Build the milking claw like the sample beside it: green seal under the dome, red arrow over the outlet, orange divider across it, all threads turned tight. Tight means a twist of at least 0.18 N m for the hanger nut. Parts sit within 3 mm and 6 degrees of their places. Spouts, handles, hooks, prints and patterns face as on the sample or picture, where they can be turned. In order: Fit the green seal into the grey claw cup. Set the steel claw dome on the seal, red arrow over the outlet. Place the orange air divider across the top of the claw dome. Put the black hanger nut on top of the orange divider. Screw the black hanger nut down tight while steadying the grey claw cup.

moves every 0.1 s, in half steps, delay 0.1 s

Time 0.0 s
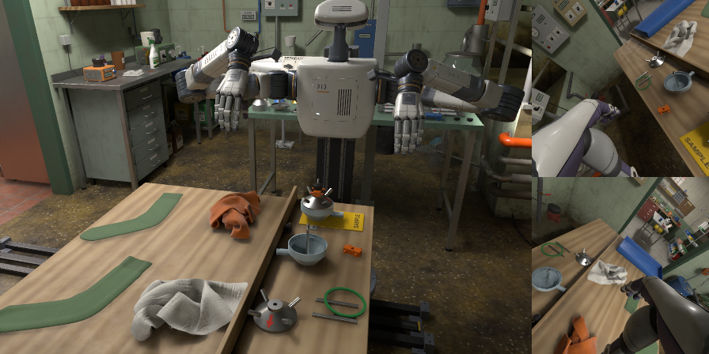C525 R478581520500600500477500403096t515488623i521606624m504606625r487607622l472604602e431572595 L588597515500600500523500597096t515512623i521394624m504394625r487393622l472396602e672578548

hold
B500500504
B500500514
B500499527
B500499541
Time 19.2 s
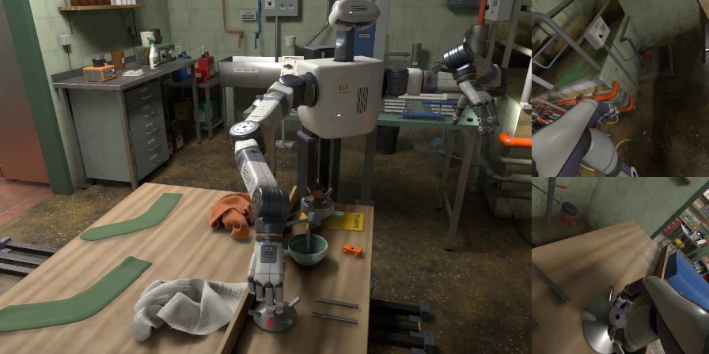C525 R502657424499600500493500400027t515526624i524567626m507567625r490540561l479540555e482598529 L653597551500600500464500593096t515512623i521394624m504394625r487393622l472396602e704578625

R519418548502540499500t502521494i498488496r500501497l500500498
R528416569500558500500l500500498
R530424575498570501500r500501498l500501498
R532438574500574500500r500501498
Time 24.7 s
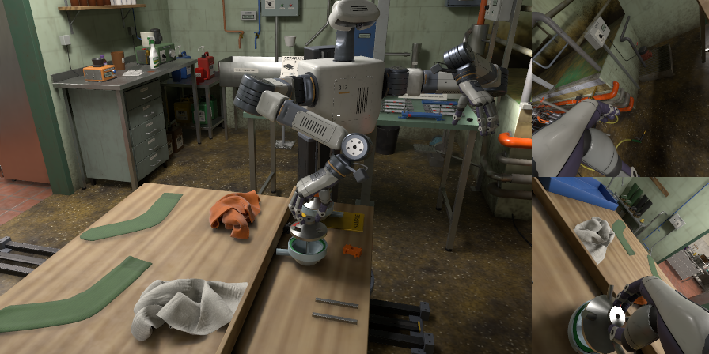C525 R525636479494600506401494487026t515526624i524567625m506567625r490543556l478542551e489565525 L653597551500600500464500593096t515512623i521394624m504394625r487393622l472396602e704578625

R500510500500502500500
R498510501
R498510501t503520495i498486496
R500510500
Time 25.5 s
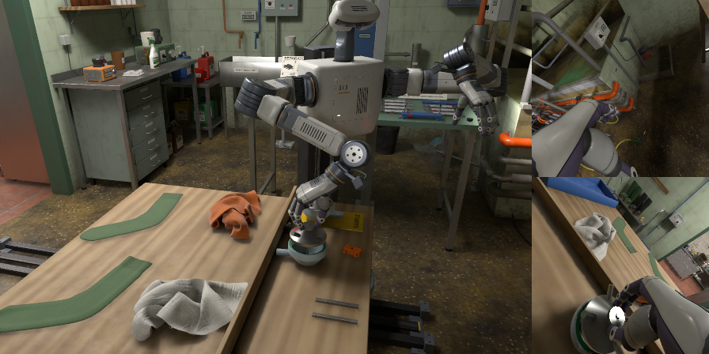C525 R524640479494600506401494488026t515525624i524566625m506567625r490543556l478542551e490567525 L653597551500600500464500593096t515512623i521394624m504394625r487393622l472396602e704578625

R500510500
R500510500
R501510502
R501508502
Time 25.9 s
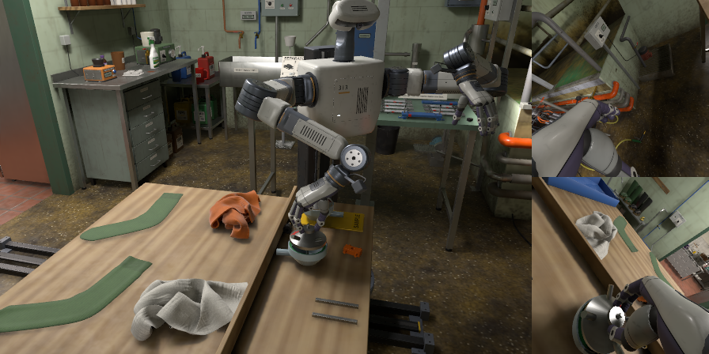C525 R524643479494600506401494488026t515525624i524566625m506567625r490543556l478542551e490568524 L653597551500600500464500593096t515512623i521394624m504394625r487393622l472396602e704578625

R500508500
R500510500
R500510500
R501510502
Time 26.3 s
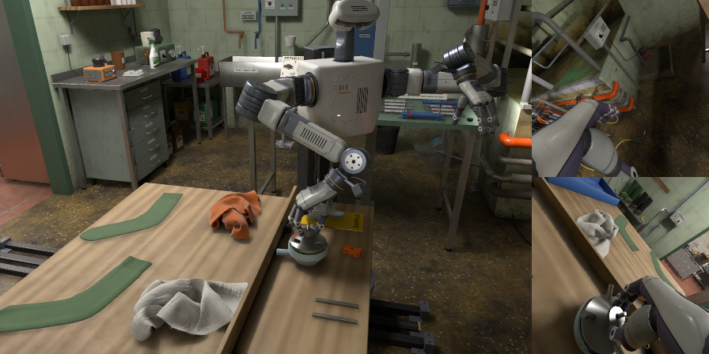C525 R524645479494600506401494488026t515525624i524566625m506567625r490543556l478542551e490569524 L653597551500600500464500593096t515512623i521394624m504394625r487393622l472396602e704578625

R500510500
R500508500
R500498500
hold
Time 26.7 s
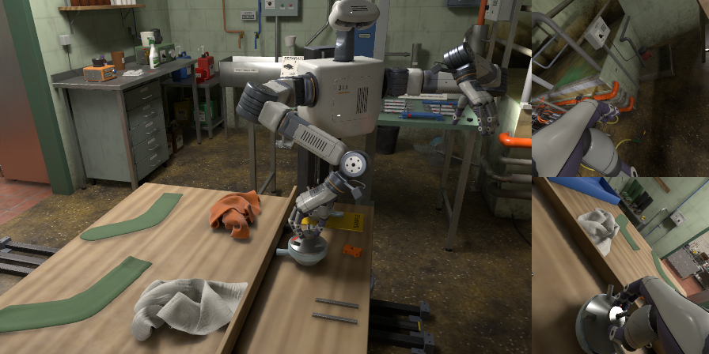C525 R524647479494600506401494488026t515525624i524566625m506567625r490543556l478542551e491570524 L653597551500600500464500593096t515512623i521394624m504394625r487393622l472396602e704578625

hold
hold
hold
hold
Rt504520494m500494498
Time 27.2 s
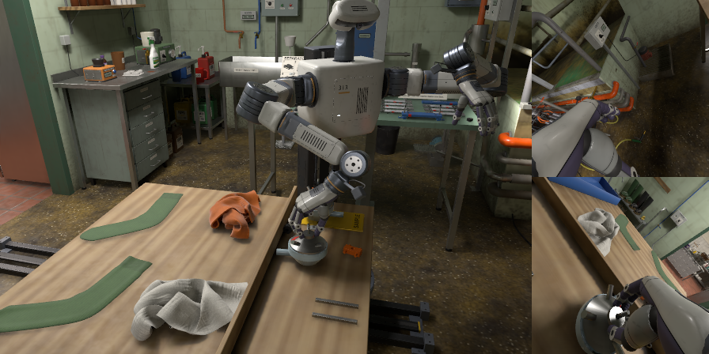C525 R524646479494600506401495488026t515525624i524566625m506567625r490543556l478542551e491570524 L653597551500600500464500593096t515512623i521394624m504394625r487393622l472396602e704578625

R500500500t502510498i499494498m500497499
Rt500499500i500501500m500501500
Rt500498500i500502500m500502500
Rt500496500i500504500m500504500
Rt500493500i500508500m500508500r500499502l500499502
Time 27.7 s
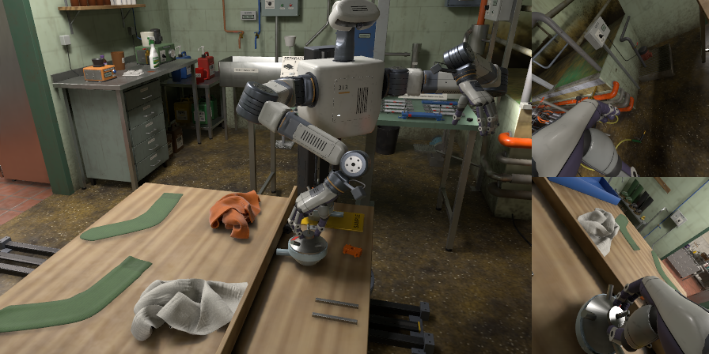C525 R524646479494600506401495488031t515523625i524569625m507569625r490543556l478542551e491570524 L653597551500600500464500593096t515512623i521394624m504394625r487393622l472396602e704578625

Rm500506500r500497504l500499503
Rt500496500i499504500r500498506l501497504
Rt500499500r500499503l501499505
Rr500500502
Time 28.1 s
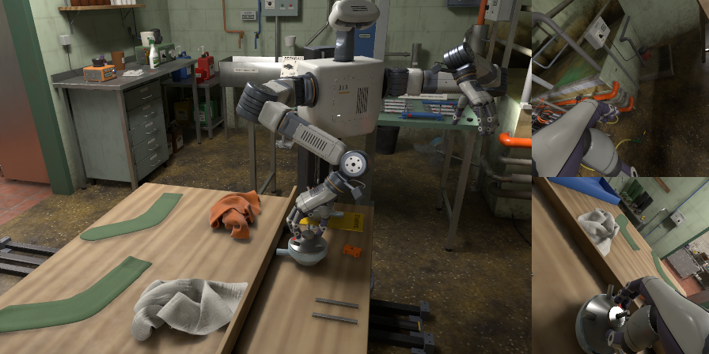C525 R524646479494600506401494488043t515517625i524576625m507576625r490540561l478539555e491570524 L653597551500600500464500593096t515512623i521394624m504394625r487393622l472396602e704578625

Rr500500502l500500503
R500488500
R500466500r500500502l500500502
R500450503500490500500r500500502
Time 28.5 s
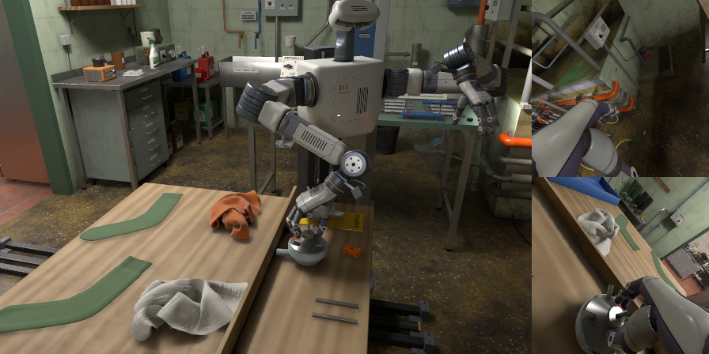C525 R524645479494600506401494488043t515517625i523576625m507576625r490540563l478539558e490569524 L653597551500600500464500593096t515512623i521394624m504394625r487393622l472396602e704578625

R496448505499472498500r500500502
R492454509498454497500t500501500r500500502
R489462509498440497500
R490470510499434496500
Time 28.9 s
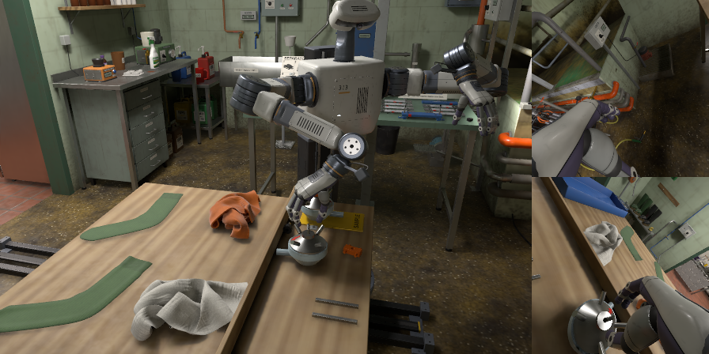C525 R524635480494600504406495466043t515518625i523576625m507576625r490540566l478539559e481563529 L653597551500600500464500593096t515512623i521394624m504394625r487393622l472396602e704578625

R492474509499432496500
R492476509499430496500
R490476507499430496500
R489474509501432494500
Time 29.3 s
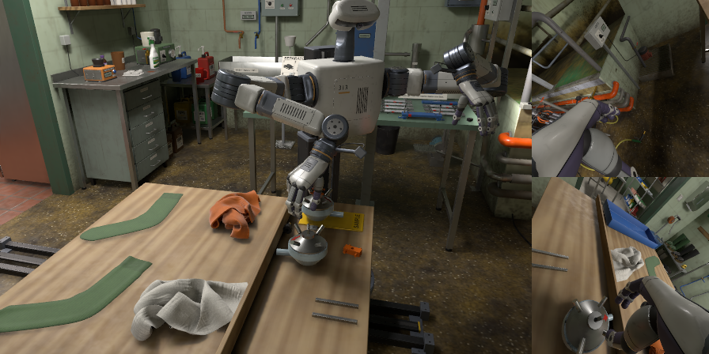C525 R522629482496600501433497426043t515518625i523576625m507576625r490540566l478540559e466562538 L653597551500600500464500593096t515512623i521394624m504394625r487393622l472396602e704578625

R489472511501434494500e425514560
R490474510501446494500e440512553
R490478507500460497500
R494488505500476497500
